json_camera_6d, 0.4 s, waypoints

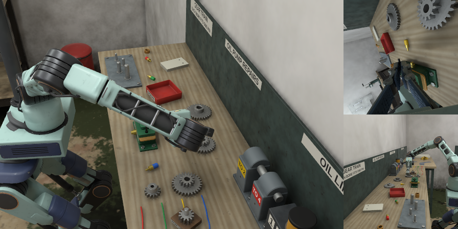R -8 21 1178, -20 -10 97, 12 98 13, 4. Base. Camera 814, 0 -80 -60
{"arm": {"position": [-0.008, 0.021, 1.178], "rotation": [0.973, -0.141, 0.184, 0.118, 0.984, 0.130], "gripper": 0.004}, "base": [0.000, 0.000, 0.000]}

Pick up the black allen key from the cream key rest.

{"arm": {"position": [-0.010, 0.021, 1.177], "rotation": [0.975, -0.146, 0.170, 0.124, 0.984, 0.130], "gripper": 0.000}, "base": [0.000, 0.000, 0.000]}
